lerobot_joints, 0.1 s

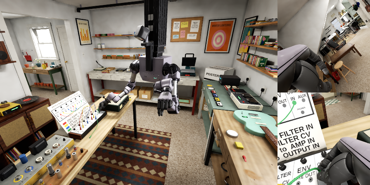R joints -21 27 104 -16 -60 138, 404 -499 905, 68 7 -73, -14 -97 -22, 0, tips 14 36 125, 21 51 126, 5 44 67, -11 40 60, -27 38 54. L joints 28 17 123 -5 -89 15, 566 392 1255, 43 21 -88, -84 -26 -48, 7, tips 15 -31 124, 22 -62 125, 5 -43 74, -11 -40 66, -27 -37 59. Torso joints 724. Base. Camera 1177 719 1678, -72 -58 -38, -62 79 -3
{"right_j1.pos": -20.5, "right_j2.pos": 27.2, "right_j3.pos": 103.7, "right_j4.pos": -16.0, "right_j5.pos": -59.8, "right_j6.pos": 137.5, "right_grip.pos": 0, "right_thumb_x.pos": 14.2, "right_thumb_y.pos": 36.4, "right_thumb_z.pos": 124.7, "right_index_x.pos": 20.7, "right_index_y.pos": 51.1, "right_index_z.pos": 125.9, "right_middle_x.pos": 5.0, "right_middle_y.pos": 43.7, "right_middle_z.pos": 67.4, "right_ring_x.pos": -11.5, "right_ring_y.pos": 40.3, "right_ring_z.pos": 59.8, "right_little_x.pos": -27.2, "right_little_y.pos": 37.7, "right_little_z.pos": 54.4, "left_j1.pos": 28.1, "left_j2.pos": 16.6, "left_j3.pos": 122.7, "left_j4.pos": -5.1, "left_j5.pos": -88.8, "left_j6.pos": 14.5, "left_grip.pos": 7, "left_thumb_x.pos": 15.2, "left_thumb_y.pos": -30.7, "left_thumb_z.pos": 124.3, "left_index_x.pos": 21.8, "left_index_y.pos": -62.1, "left_index_z.pos": 125.4, "left_middle_x.pos": 5.0, "left_middle_y.pos": -43.1, "left_middle_z.pos": 73.7, "left_ring_x.pos": -11.3, "left_ring_y.pos": -40.2, "left_ring_z.pos": 65.8, "left_little_x.pos": -27.0, "left_little_y.pos": -37.5, "left_little_z.pos": 59.2, "t1.pos": 724.3, "forward.pos": 0.0, "left.pos": 0.0, "turn_left.pos": 0.0}

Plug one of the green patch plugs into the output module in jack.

{"right_j1.pos": -20.4, "right_j2.pos": 26.1, "right_j3.pos": 102.0, "right_j4.pos": -16.5, "right_j5.pos": -58.9, "right_j6.pos": 137.3, "right_grip.pos": 0, "right_thumb_x.pos": 16.8, "right_thumb_y.pos": 53.0, "right_thumb_z.pos": 119.1, "right_index_x.pos": 20.0, "right_index_y.pos": 36.0, "right_index_z.pos": 119.7, "right_middle_x.pos": 5.0, "right_middle_y.pos": 43.7, "right_middle_z.pos": 65.3, "right_ring_x.pos": -11.4, "right_ring_y.pos": 40.3, "right_ring_z.pos": 58.2, "right_little_x.pos": -27.1, "right_little_y.pos": 38.7, "right_little_z.pos": 53.0, "left_j1.pos": 28.1, "left_j2.pos": 17.0, "left_j3.pos": 122.8, "left_j4.pos": -4.9, "left_j5.pos": -89.0, "left_j6.pos": 14.6, "left_grip.pos": 7, "left_thumb_x.pos": 15.2, "left_thumb_y.pos": -30.9, "left_thumb_z.pos": 124.2, "left_index_x.pos": 21.9, "left_index_y.pos": -62.5, "left_index_z.pos": 125.3, "left_middle_x.pos": 5.0, "left_middle_y.pos": -43.7, "left_middle_z.pos": 73.1, "left_ring_x.pos": -11.5, "left_ring_y.pos": -40.2, "left_ring_z.pos": 65.9, "left_little_x.pos": -27.4, "left_little_y.pos": -37.6, "left_little_z.pos": 59.0, "t1.pos": 723.5, "forward.pos": 0.0, "left.pos": 0.1, "turn_left.pos": 0.0}
